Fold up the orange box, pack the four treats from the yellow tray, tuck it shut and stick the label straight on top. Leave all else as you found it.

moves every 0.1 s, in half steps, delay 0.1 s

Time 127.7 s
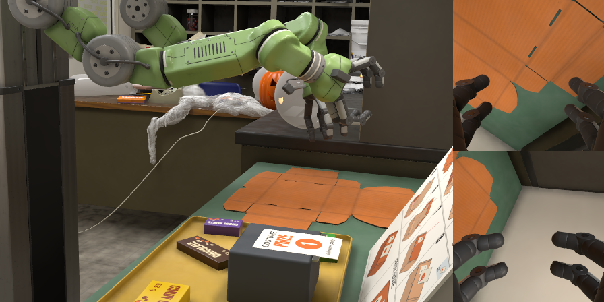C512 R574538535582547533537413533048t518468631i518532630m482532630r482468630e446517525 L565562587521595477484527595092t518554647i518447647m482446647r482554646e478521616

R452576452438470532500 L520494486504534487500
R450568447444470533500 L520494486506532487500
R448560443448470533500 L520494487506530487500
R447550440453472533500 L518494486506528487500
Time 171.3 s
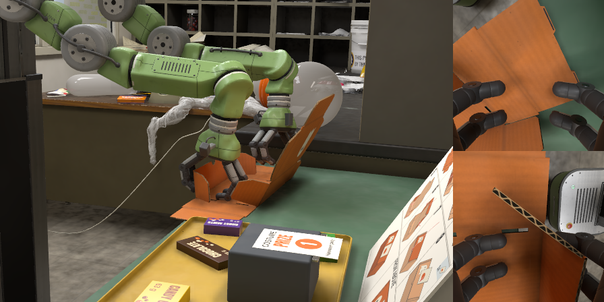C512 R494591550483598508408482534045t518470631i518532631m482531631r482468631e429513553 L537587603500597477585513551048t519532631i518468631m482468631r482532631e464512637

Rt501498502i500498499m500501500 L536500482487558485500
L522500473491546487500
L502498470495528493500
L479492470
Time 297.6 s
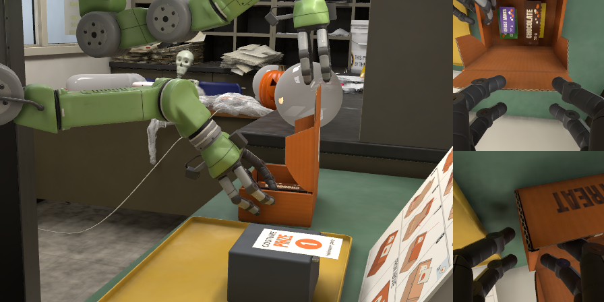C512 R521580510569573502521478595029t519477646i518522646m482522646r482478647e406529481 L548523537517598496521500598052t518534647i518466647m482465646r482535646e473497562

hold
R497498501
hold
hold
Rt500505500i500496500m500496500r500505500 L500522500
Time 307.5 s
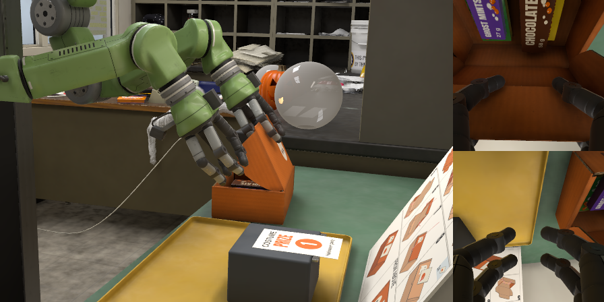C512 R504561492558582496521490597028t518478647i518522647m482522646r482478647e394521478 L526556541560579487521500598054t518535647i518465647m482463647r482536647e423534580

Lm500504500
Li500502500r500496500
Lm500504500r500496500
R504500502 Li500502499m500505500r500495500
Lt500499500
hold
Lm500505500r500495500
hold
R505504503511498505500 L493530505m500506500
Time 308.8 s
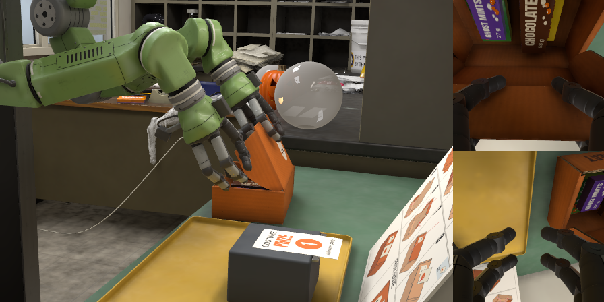C512 R507564492551585515519472594028t518478647i518522647m482522646r482478647e399523481 L526556542559580487521500598052t518534647i518466646m482465647r482534647e424534580

R520522510548484517500 L497502501t501500500m500505500
R519524516548482517500 L497502501
R517526520546480516500
R518524522547480514500 Lt499501500
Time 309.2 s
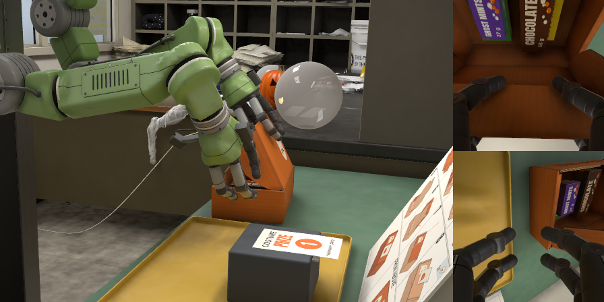C512 R511569495536579550515442580028t518478647i518522647m482522646r482478647e413525479 L526556542559580487521500598052t519534647i518466647m482467647r482533647e424534580

R520526523547478514500 Lm500502500r500498500
R518524527537482511500
R513522533522492506500 Lm500501500r500499500
R506516534508498502500 Li500499499
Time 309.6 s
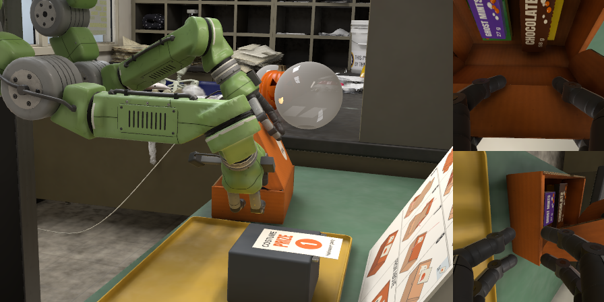C512 R515574501519560578512420559028t518478647i518522647m482522646r482478647e430525474 L526556541559579487521500598052t518535647i518466647m482468647r482533647e423534580

R502506528
R499506520500500500500 Lm500499500r500499500
R499512511i500504501 Lt500499500i500499500r500499500
R501512503 Lm500498500r500501500
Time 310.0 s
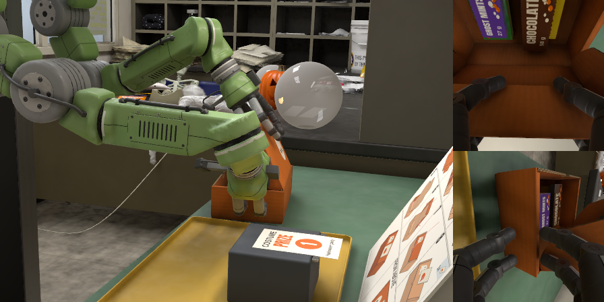C512 R516577507517557580512418556027t518478647i518521646m482522646r482478647e432526474 L525556542559579487521501598054t518536647i518466646m482469647r482533647e423534580

Ri500501500 Lt500498500m500498500
Rm500501500 Lm500498500
Ri500499500 Lm500498500r500501500
Li500500501m500498500
R497502501 Lm500498500r500501500
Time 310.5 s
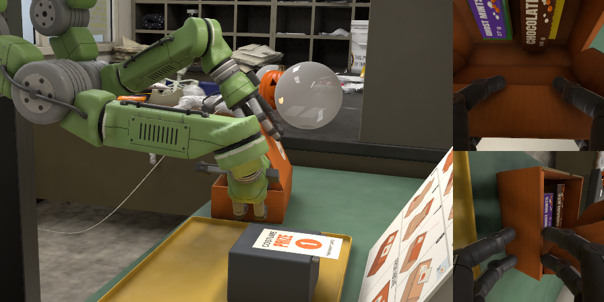C512 R516578507517557580512418556029t518478647i518523647m482523646r482478647e433527475 L525556542560579487521500598053t519535647i518466646m482467647r482533647e423534580

R497506501m500501501 Lm500498500
R499508502m500500501 L496500498500500500500m500498500r500501500
Ri500498499 L494498499501500503500t499498500m500498500r500501500
R497506501i500497499 L491498500500500504500m500498500
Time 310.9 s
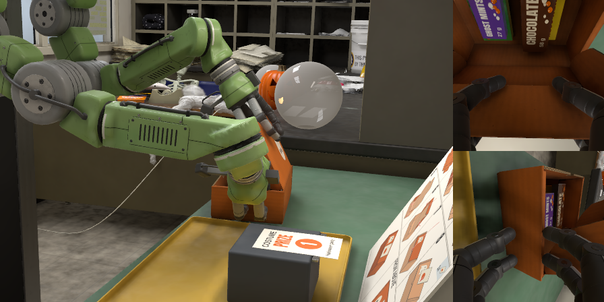C512 R516579507517557580512418556031t518478647i518525647m482524647r482478647e433527475 L525556542559580487521501598053t519535647i518466647m482466647r482534647e423534580

Ri500496499 L490496502500500504500m500498500r500501500
Rm500498500 L489496504503500504500
Ri500495499m500497500 L487496503503500504500
L488494501500500504500t500500499
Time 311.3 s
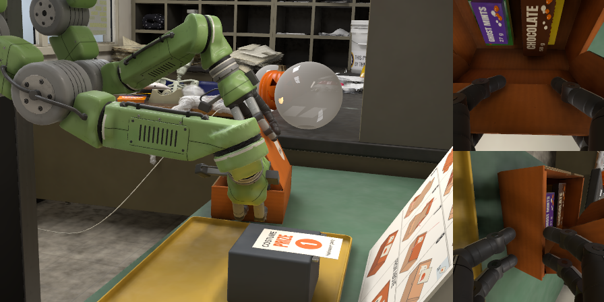C512 R516579507517557580511418556031t518478647i518525647m482525647r482478647e432527474 L523556542556582488520500598051t518533647i518466647m482465647r482535647e423533580

Ri500494499m500496500 L489494504500500504500
L489496504503502504500
Ri500493499m500495499 L487496503503502504500t500501500
L487496503502500505500m500501500
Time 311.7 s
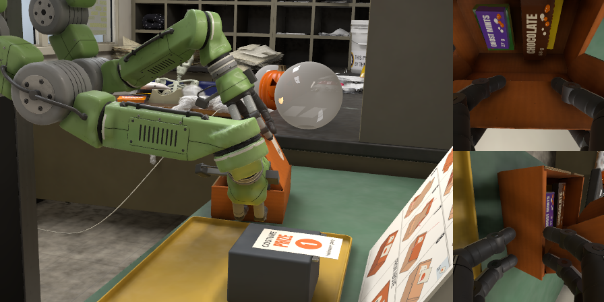C512 R516579507517557580511418556031t518478647i518525647m482525647r482478647e432527474 L521555543553584489520500598051t518533646i518466647m482464647r482535646e424532580

Ri500492499m500495499 L489496504502500505500t500502500r500499500
Rm500495499 L489496504500502504500t500502501
Ri500492498m500494499 L487496503500502504500
L487496503502500505500
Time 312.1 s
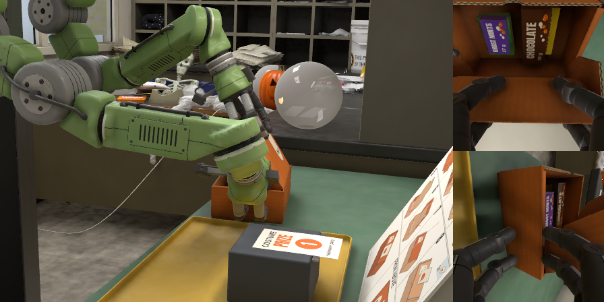C512 R516579507517557581511418556030t518478647i518524647m482524647r482478647e432527474 L519555543549586490519501598052t519534646i518466647m482465647r482534647e424531580

Ri500492498 L489496504502500505500
Ri500492498 L489496504
L487496503502500505500
R497506501m500494498 L490498502m500501500r500501500
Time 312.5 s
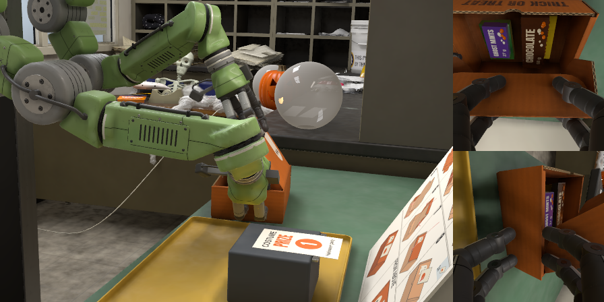C512 R516578507517557581511418556030t518478647i518524647m482524647r482478647e433527474 L517554544546588491519500598053t519535647i518466647m482465647r482534647e424530580

Ri500491498 Lt499500500
Rm500494498 Li500500499
hold
Rm500494499
L493502501m500502500
L486510502499498497500
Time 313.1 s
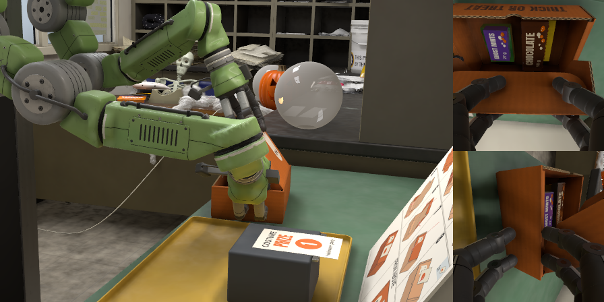C512 R517578507517557581511418556029t518478647i518523647m482523646r482478647e433527475 L516554544545589491518500598053t518535647i518466646m482465647r482534647e424529580

L480516504499498493500m500502499
Rm500493499 L480520504498500486500t500499499
R497500496497498501500 L483518503497500483500
R495486491497494501500 L486516502498500486500t500499500
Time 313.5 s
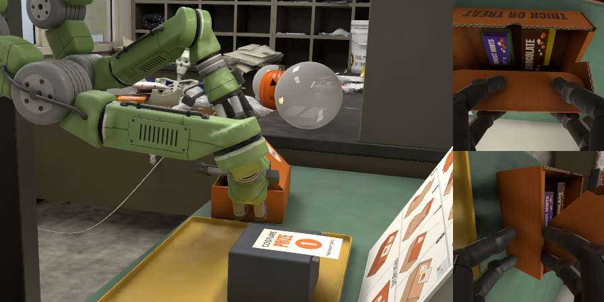C512 R517578507517557581511418556029t518478647i518523647m482523647r482478647e433527474 L513557545550586491517500598053t518535647i518466646m482466646r482534646e418531583

R493476479i500492497 L490514502497500487500
R492468462500498500500i500498499m500500499 L490514502497500487500
R490464457493498501500i500505501m500504500 L490512502498500490500i500500501
R493460459481500502500i500507502m500505501 L493508501499500493500m500500501
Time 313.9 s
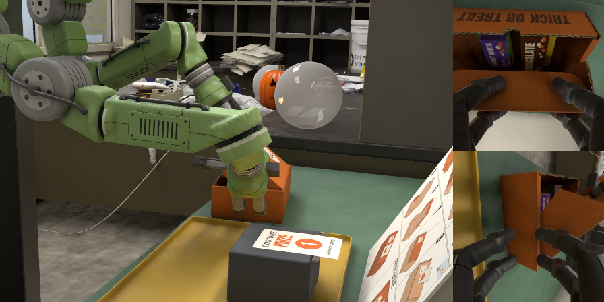C512 R515574502515558580510418557021t518478647i518515644m482517646r482478647e433525473 L511560545558581490517500598052t518534647i518466646m482467646r482534646e410532588

R494458462470504501500m500504501 Lr500501501
R493456465462504501500i500503501 Lm500499501
R494456468458504504500 L499502502i500499500
R496456467458504504500 Lm500498500
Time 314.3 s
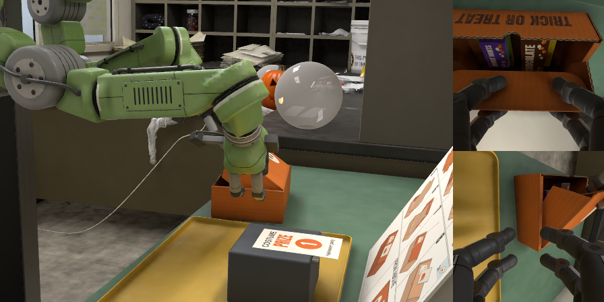C512 R514565493516573567512432572028t518478647i518522646m482522646r482478647e430520474 L510560545561579489517500598052t518534647i518466647m482467647r482534647e408532590

R497464474468502502500
R499482488484502501500
Lt500501500r500502500
Lm500498500
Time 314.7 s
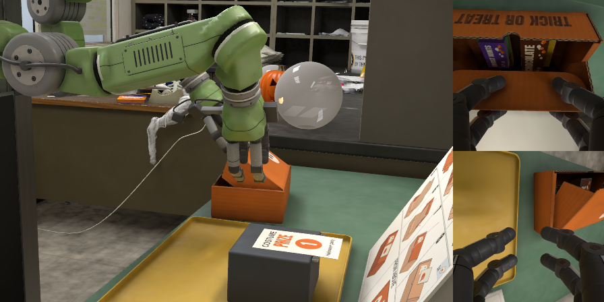C512 R513559487516586548515450585028t518478647i518522647m482522646r482478647e429516475 L510561545561579489517500598052t518534647i518466647m482466647r482534647e408532590

hold
R497500501
L497504501r500502500
L495512502499500493500
L490520502496500485500
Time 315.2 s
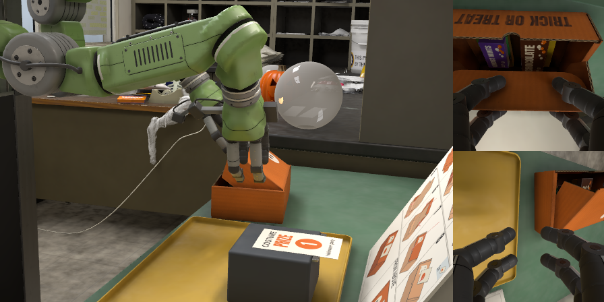C512 R513559487516586548516450585028t518478647i518522647m482522646r482478647e429516475 L510561545561579489517500598053t518535647i518466647m482466646r482534647e408532590

L488524501495500482500m500498501
L488526501498500481500
L488526501497500483500r500501500
L490522502
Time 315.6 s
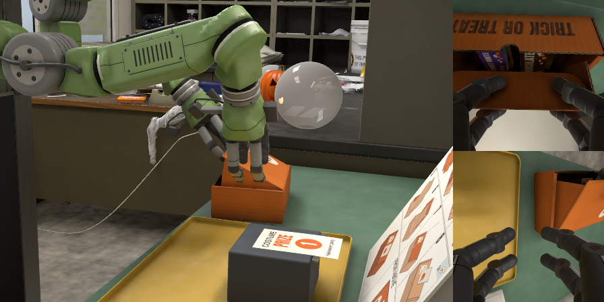C512 R513559487516586548516450585028t518478647i518522647m482522646r482478647e429516475 L508565546570570488517500598053t518535647i518465647m482465647r482535647e402531597

L490514502501500512500r500499500
L487506503506500534500m500499500
L487500500507500544500
L487496500509500545500t500499500r500499500
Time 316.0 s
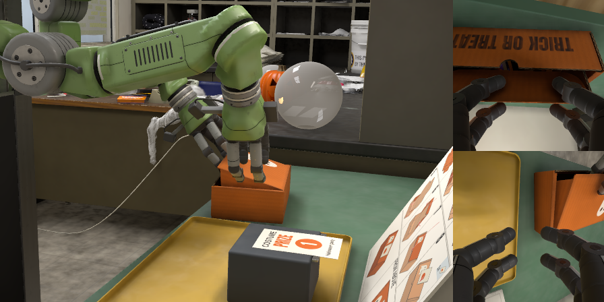C512 R513559487516586548516450585028t518478647i518522647m482522646r482478647e429516475 L506569546567573488517500599053t518535647i518465647m482464647r482535647e402531596

L491498500508500546500m500501500
L495506502507500546500
L495516502506500538500
L490528502507500530500
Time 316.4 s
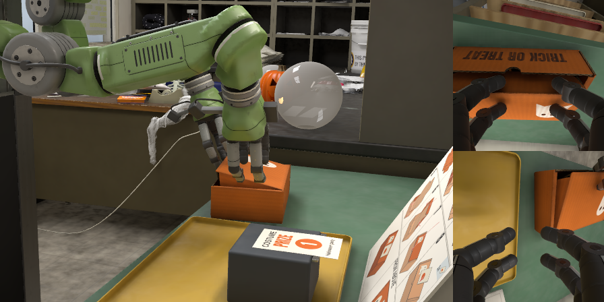C512 R513559487516586548516450585028t518478647i518522647m482522646r482478647e429516475 L504568546540591493517500599053t518534647i518465647m482465647r482535646e415530585

L488538505505500522500
L491538505502500514500
L494528504
L496510500
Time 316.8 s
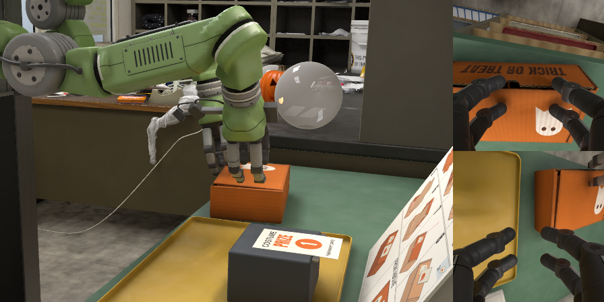C512 R513559487516586548516450585028t518478647i518522647m482522646r482478647e429516475 L503573546522598496517500599053t518534647i518465647m482465646r482534646e421530581

Lr500500501
hold
R501498498498496499500t500497500i500503500m500503500r500497500 L497498501t500497500i500503500m500503500r500497500
R509500482493484496500t500491500i500509500m500509500r500492500 L502476501t500495500i500505500m500505500r500495500
